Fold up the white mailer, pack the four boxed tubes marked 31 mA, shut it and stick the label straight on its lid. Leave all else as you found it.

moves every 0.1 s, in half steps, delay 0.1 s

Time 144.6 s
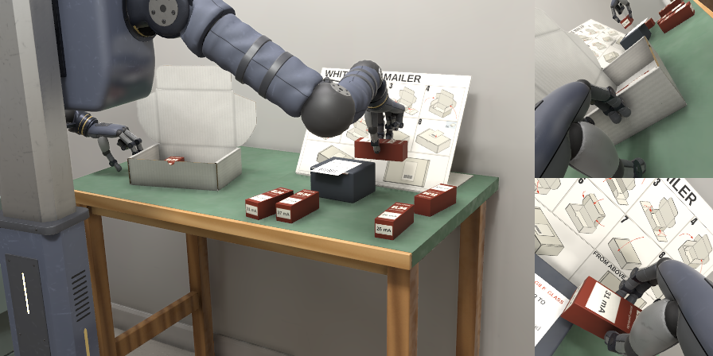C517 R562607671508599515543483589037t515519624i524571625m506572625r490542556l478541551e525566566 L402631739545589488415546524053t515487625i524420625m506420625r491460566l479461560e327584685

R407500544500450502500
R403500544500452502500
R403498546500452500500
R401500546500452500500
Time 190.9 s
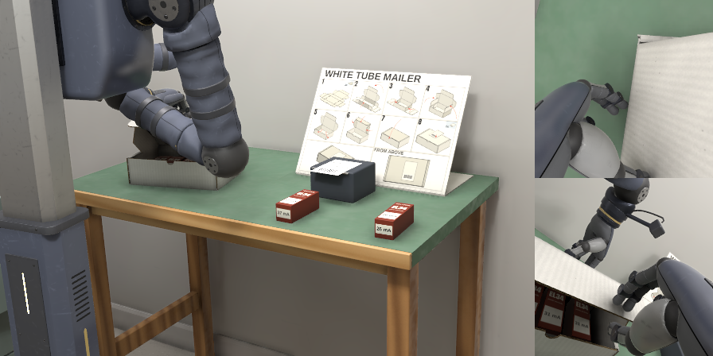C517 R442598696529585544546447572020t515529624i524564626m506565626r490540566l479539559e477595610 L448618742449582476425443466081t515501624i524406625m507405625r490460566l479461559e383555714

hold
R500502500
R500512500500498500500 L498502498502496496500
R500522498 L494502496t503498501
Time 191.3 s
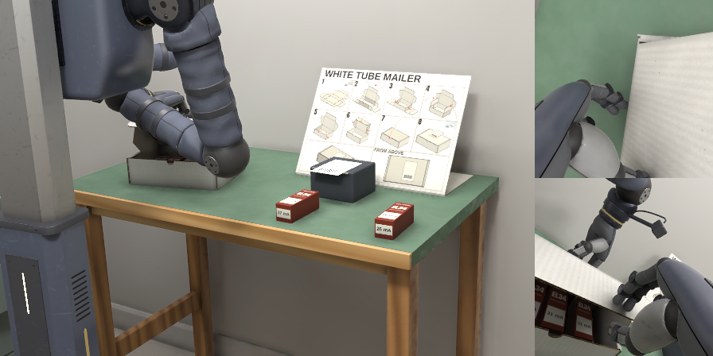C517 R441598696528585545545447572020t515529624i524564626m506565626r490540566l479539559e478595610 L448618742449583476425444466081t515501624i524406625m507405625r490460566l479461559e383555714

R502534500502500498500 L494504496502496496500
R502540506504500498500e510500495 L496504496502496496500
R503542510506500496500 L498504498502496496500
R505542516506500496500 L498504498502496494500
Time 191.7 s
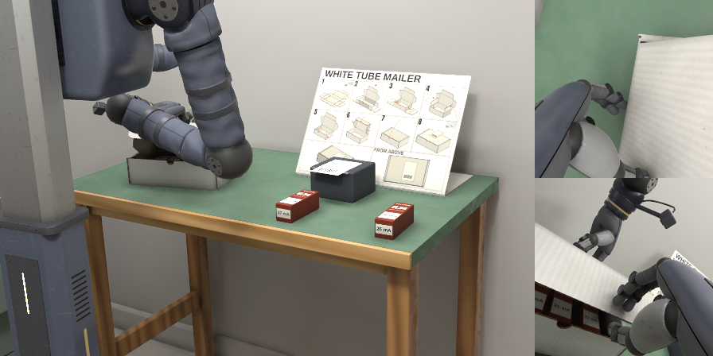C517 R442607697530583547544444570019t515529624i523563625m506565626r490540566l479539559e480595608 L448618742452584476424446463079t515499625i524406625m507405625r490460566l479461559e380556714

R507538518506500496500i501502500 L498504498502496494500
R509532521508500495500 L498502498502496494500t503500500
R509526521508500495500i501504500 L498502498502496494500
R507522518508500495500i501505501 L498504498504496494500
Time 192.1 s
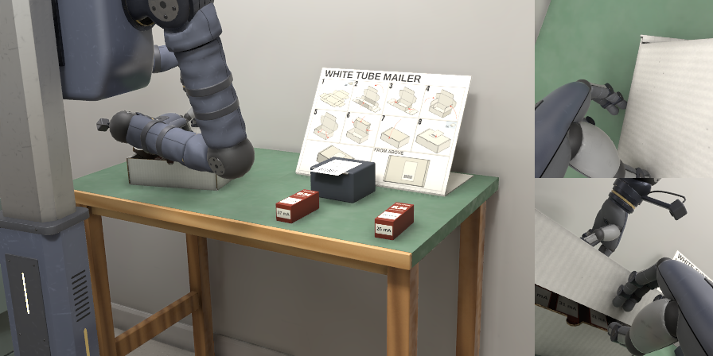C517 R443613701533579552542439567018t515529624i524561624m506564626r490540566l479539559e480595608 L447618741456587476423450460079t516500625i524406625m507405625r490460566l479461559e376557714

R505518512508500497500 L498504498504496494500
R501518508506500496500i500505502m500501500 L496506496504496492500t503501500
R500518500504500496500 L494508496505496488500e466508502
R498514496504500498500m500502500 L494510498507494486500
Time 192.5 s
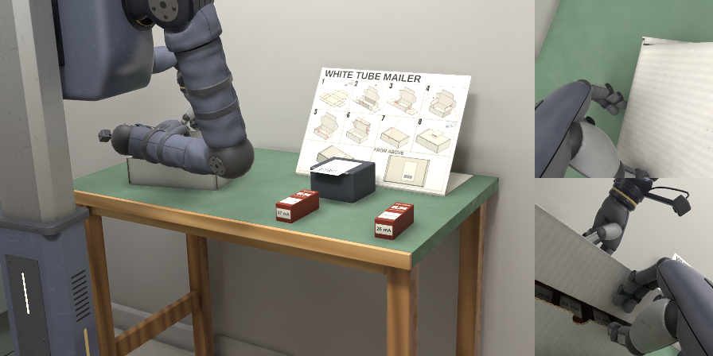C517 R444616702535575556540434564019t515529624i524563625m506562625r490540566l479539559e480595608 L447618741460589478422455457079t514500624i524406625m507405625r490460566l479461559e374558714

R499510492502500498500i501505501m501503500 L492512496507494488500
R499506492m501503501 L492512494507496488500
hold
R500498502m500503501 L494512496502498496500
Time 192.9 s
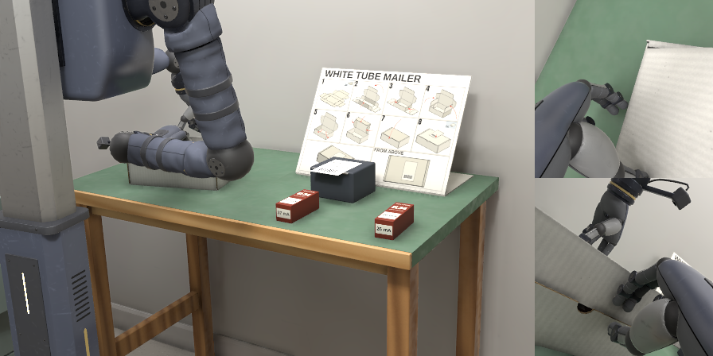C517 R443619700536574557539433563019t515529624i524563625m507564625r490540566l479539559e480596606 L447619741468593481420463453080t514501624i524406625m507405625r490460566l479461559e367560714

hold
Ri500506502 Lt505500500
R502494500 L494512496502500496500
R517486481502500498500e523496489 L492516494509498489500
R539478460506502496500i501506501m500502501e544492471 L492518494513496479500
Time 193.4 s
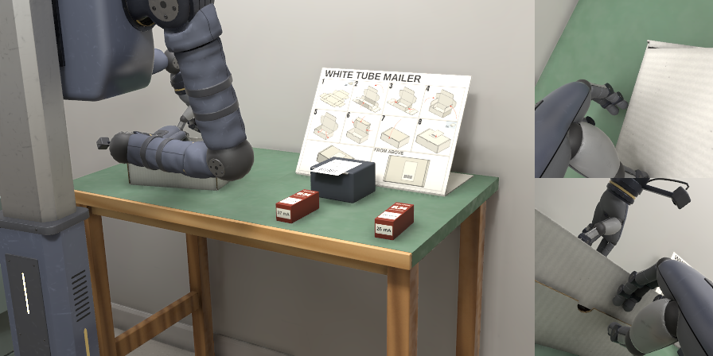C517 R443619700536574557539433563020t515529624i523564626m506565625r490540566l479539559e480596606 L447619741469593481420463453080t514501624i524406625m507405625r490460566l479461559e367560714

R559480454508504495500m500499500e557486458 L490520493516498473500
R571488452508502495500i500498499e563482454 L491520491518500473500
R581494455508502495500i500496499e569476450 L490518493516500475500
R587496455508502495500i500496499m500499500e571470448 L492516496513502477500
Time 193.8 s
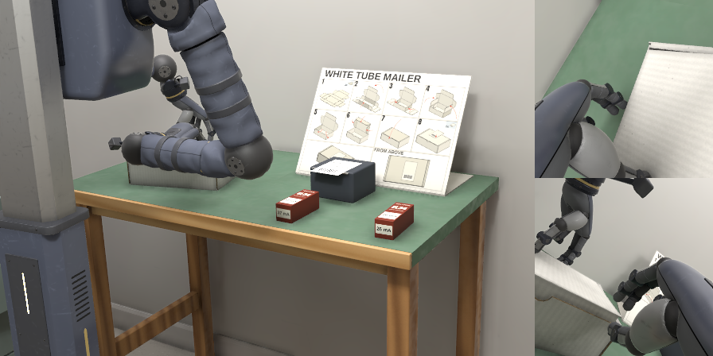C517 R455615691539570560538428559023t515529624i524569627m506566626r490540566l479539559e491593598 L447621740484598490416482449081t516501624i524406625m507405625r490460566l479461559e356564711

R591496456506504494500e569462448 L494516496509502485500t502499501
R593496454506504494500e567458448 L494514498
R595496456508502495500e565452448 L496494500
R595496456508502495500e561448450 L494468504502504498500
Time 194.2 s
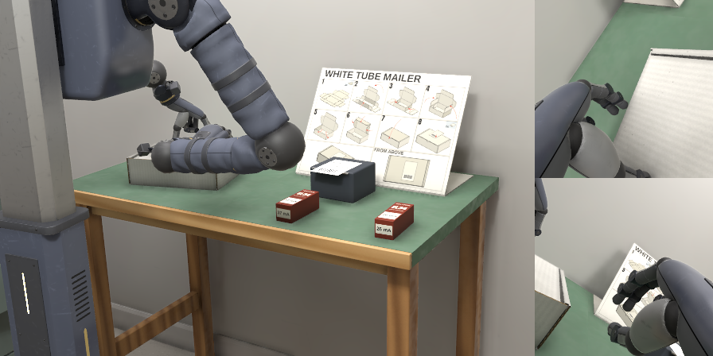C517 R474614681543565563536424554021t515529624i524565626m506565626r490540566l479539559e506585587 L447621740494600496414493449081t516502624i524406625m507405625r490460566l479461559e351566709

R593494454508504495500e555444453 L490440505506524494500t501500500
R591496450506504494500e551442455 L478432505508546495500t498500500
R591496452506502494500e547440457 L455450507510558495500
R591496454508502495500e541440460 L433476510510560497500t498501500
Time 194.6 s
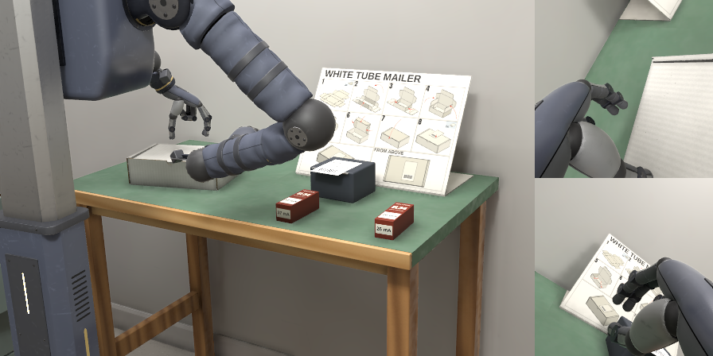C517 R497612670546559566533419549021t515529624i524565626m506565626r490540566l479539559e522570574 L443610741496600502405497470080t517500625i524406625m507405625r490460566l479461559e343558713

R591496456508504495500e534442466 L423492509510560497500
R587498455508504495500e528448472 L423498509510560497500
R579508459508504495500 L429502508510560497500
R568522464506502494500 L441502506508556497500
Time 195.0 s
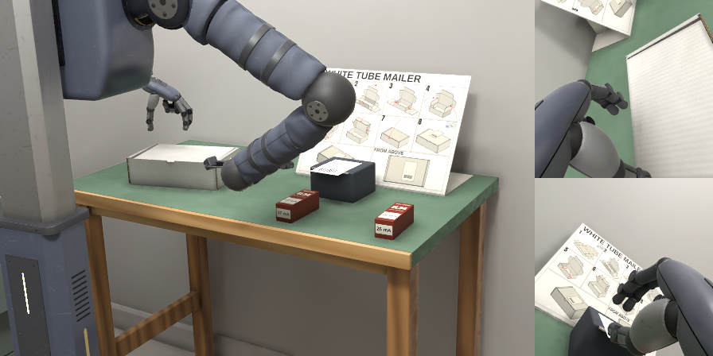C517 R514611661549553569531415543021t515529624i524565626m506565626r490540566l479539559e527560569 L429608743500600509400500508081t516501625i524406625m507405625r490460566l479461559e332553712

R544544477506502494500 L466500504504536498500
R519556491506504494500
R502540498504502496500 L500502502500502500500
R500516500
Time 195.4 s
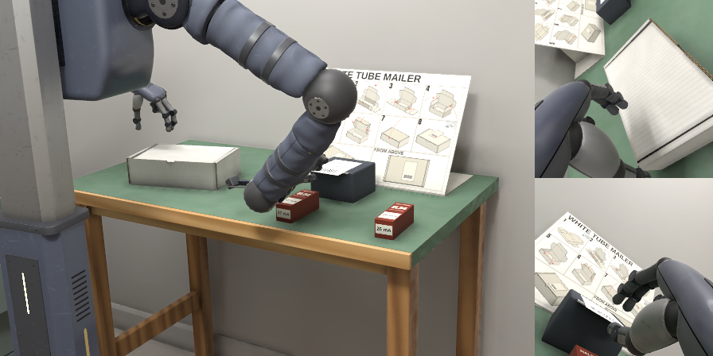C517 R524621656553547571528412538021t515529624i524565626m506565626r490540566l479539559e525563568 L421608744505599513406501534081t516501625i524406625m507405625r490460566l479461559e328552711

hold
hold
R511500513 L500500498
R524500528
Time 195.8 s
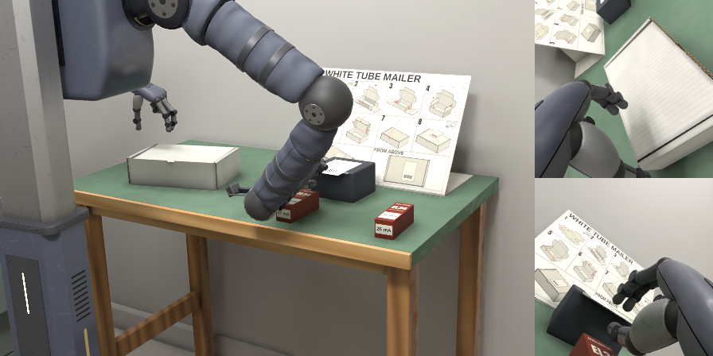C517 R524621656553547571528412538021t515529624i524565626m506565626r490540566l479539559e525563569 L421608744506599513406501534081t516501625i524406625m507405625r490460566l479461559e329552711

R530500534
R526500532
R517500519
hold
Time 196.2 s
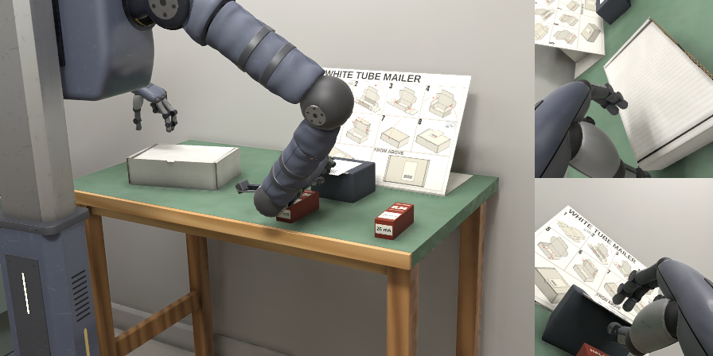C517 R530622662553547571528412538021t515529624i524565626m506565626r490540566l479539559e525564571 L421608744505599513406501534081t516501625i524406625m507405625r490460566l479461559e328552711

hold
hold
Rt500504500i500494500m500494500
hold
Rt500504500i500494500m500494500
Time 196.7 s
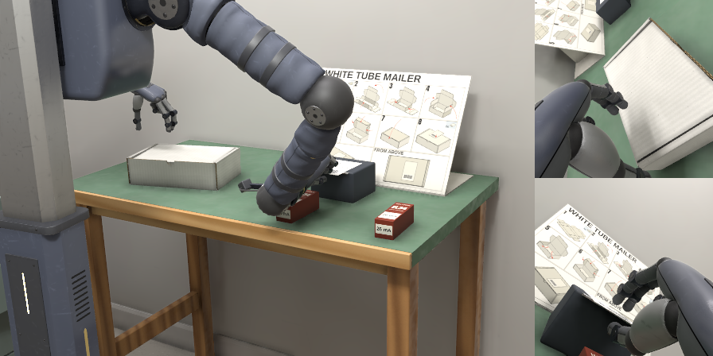C517 R530621663553547571528412538019t515530624i524564626m506563626r490540566l479539559e526564572 L421608744505599513406501534081t516501625i524406625m507405625r490460566l479461559e328552711

Rt500504500i499494500m500494500
Rt500504500i500494500m500494500
Rt500504500i500494499m500494499
Rt500504500i500495499m500495499
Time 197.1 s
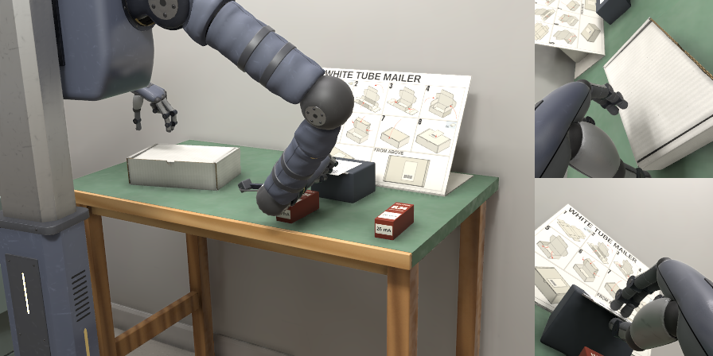C517 R530621663553547571528412538005t515535624i524556626m507555626r490540566l479539559e526564572 L421608744505599513406501534081t516501625i524406625m507405625r490460566l479461559e328552711

Rt500504500i500499500m500499500
Rt500501499i499499499m500498499
Rt500506498i499497499m499496498r500500499l500500499
Rt501508497i498495498m499494497r500500497l500500497
Rm499495497
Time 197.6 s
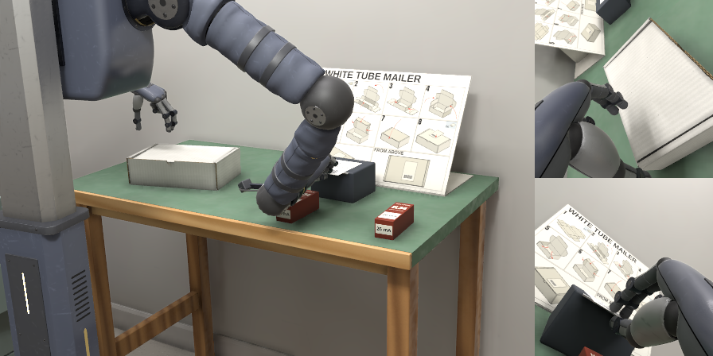C517 R530621663553547571528412538000t515538624i524553625m506553626r490540565l479539559e526564572 L421608744505599513406501534081t516501625i524406625m507405625r490460566l479461559e328552711

Rm500494497r500500497l501500497
Rr500500497l501501498
Ri500496499r500500497l501501498
Rr500500497l500500498
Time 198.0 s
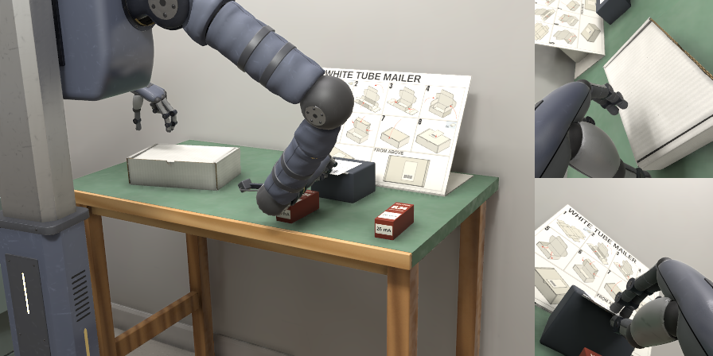C517 R530621663553547571528412538000t515538624i523552625m507553625r490540562l479540556e526564572 L421608744505599513406501534081t516501625i524406625m507405625r490460566l479461559e328552711

hold
R498488498t500507498r500501497l500500498 Lt499494500i500510501m500508500
R496468496500496500500 Lt499490500i500514501m500512500
R494446494500494500500 Li500512500m500512500
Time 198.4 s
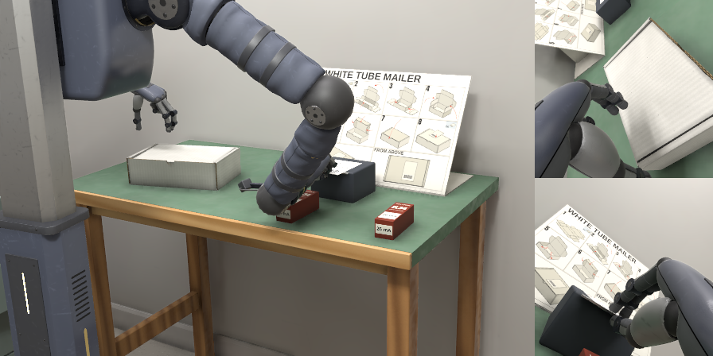C517 R530620663553547571528412538000t515539624i524552625m507552625r491540558l479540553e527561571 L421608744505599513406501534073t515498625i524412626m507410625r490460566l479461559e328552711

R493432492500494500500i499496498m499495498r499501499l500501499e527448484 Lt500492500i500510500m500512500
R482428501500494500500 Lt500492500i500512500m500512500
R465432516500492500500l500501499 Lt500492500i500512500m500512500
R444448535500492500500r500501499l500501499 Lt500491500i500514500m500513500
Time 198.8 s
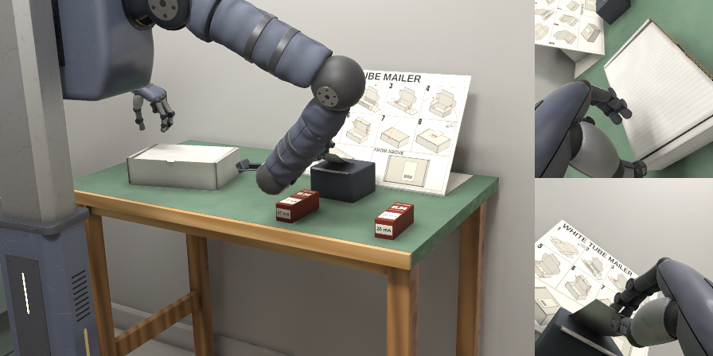C517 R528607662550547573526412539000t515540624i524551625m507551625r490541557l478541552e531554568 L421608743505599513406501534050t515489625i524425626m507424626r490460566l479461559e328552711

R427470549502494500500 Lt500490500i500507500m500511500
R414490561502494500500 Lt500488499i500506499m500506499
R410498564500492500500e473564548 Lt500487499m500503499
R408500564500492500500e469564554 Lt501494499i499505499m500504499
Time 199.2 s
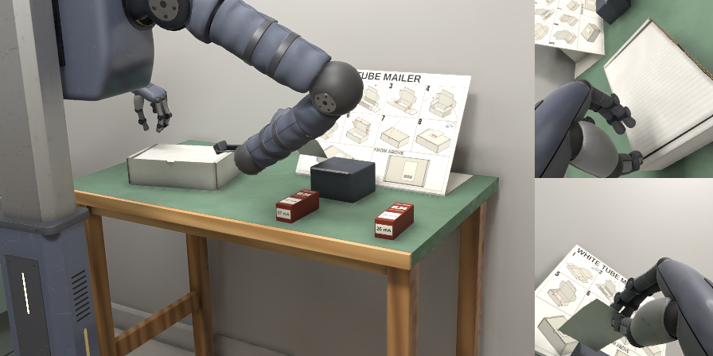C517 R513600672546547575525412540000t515540624i524552625m507551625r490542556l478542551e529559572 L421608744505599513406501534025t515477625i524437626m507437625r490460566l479461559e328552711

R408500564500494500500e462564556 Lt500498500i500501500m500501500
R408500564500494500500e456562557 Lt500497499i500501500m500501500
R408498564500492500500e452558559 Lt501486496i499505498m499505498r500499498l500499498
R410500562500492500500e450554561 Lt500498500i500499500m499500500r500499500l501500500
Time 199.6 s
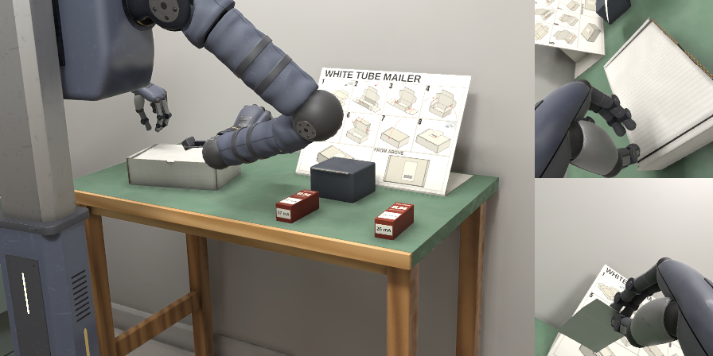C517 R491600688542547578522412541000t515540624i524552625m507551625r490542556l478542551e518576587 L421608744505599513406501534014t515468624i524440625m507440625r490460566l479461559e328552711

R410500564500492500500e446548565 Lt500494498i500502499m500503499r500500499l500500499
R410500564500494500500e442542566 Lt499506502i501496501m500496501r500500501l500500501
R410498562500494500500e438536566 Lm500497501l500500501
R412500561500492500500e440530562 Li500497501r500500501
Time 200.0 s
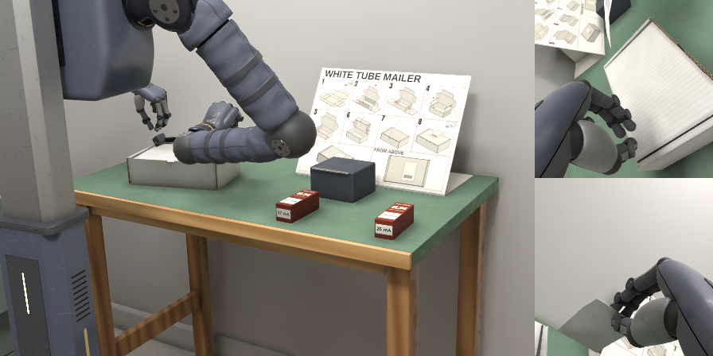C517 R471600702538547580520412542000t515540624i524552625m507551625r490542556l478542551e505586601 L421608744505599513406501534009t515464623i524441624m506441624r490460565l478461559e328552711

R416500557500492500500e440524560
R420500553500492500500e442518556
R425502549500492502500e445512551
R431506542500494502500e447510545 L506500498
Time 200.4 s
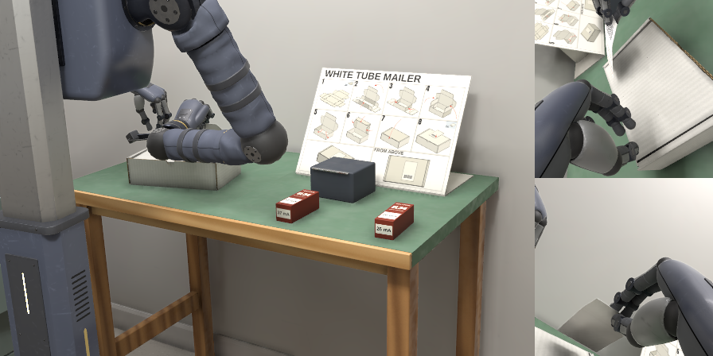C517 R455600713535547581518412543000t515540624i524552625m507551625r490542556l478542551e495589611 L421608744505599513406501534014t515468624i524439625m506439625r490460566l479461560e328552711

R434512534500494500500 L514500495
R449520521500494500500 L521500491
R476526506 L523498489
R493532492 L525498490
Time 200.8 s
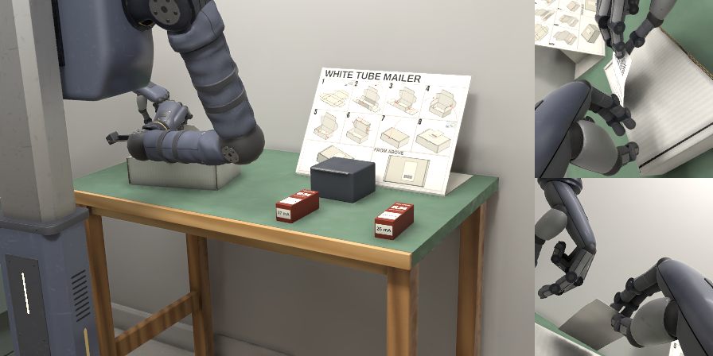C517 R441603721531547583516412544000t515540624i524552625m507551625r490542556l478542551e485591619 L424608743505599513406501534014t515468624i524439625m506439625r490460566l479461560e330552712

R495534484 L525498492
R493532480 L525500492
R493530480 L523500491
R495522484 L516500493
